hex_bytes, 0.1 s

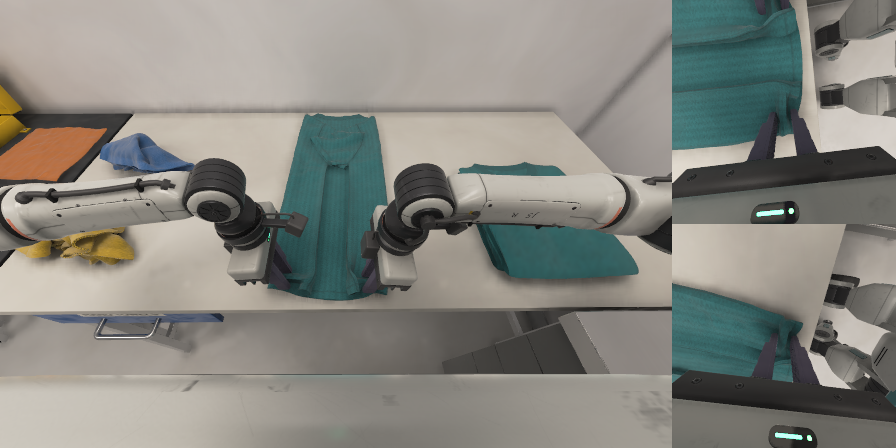R 68 472 195, -14 99 0, 1 0 -100, 23. L -108 471 203, 14 99 0, 0 0 -100, 24. Base. Head 0 54. Camera 1290, 0 81 58, 100 0 0

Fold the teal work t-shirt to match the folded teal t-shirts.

800800800800800800D41800800800800800800D50800800800800800
